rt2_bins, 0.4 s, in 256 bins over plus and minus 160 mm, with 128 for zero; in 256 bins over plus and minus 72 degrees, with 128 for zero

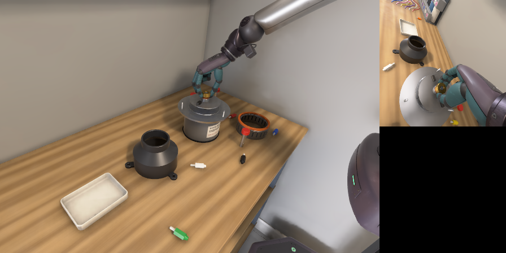R 604 -33 165, 0 0 -100, 77 64 0, 20, tips 13 28 124, 23 64 125, 6 63 125, -10 41 58, -21 40 53. Base. Camera 307 546 483, 42 -70 -58, -82 -56 8

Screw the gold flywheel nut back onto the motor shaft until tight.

0 128 128 128 127 129 73 241 129 128 129 128 128 128 128 128 128 128 128 128 128 128 128 128 128 128
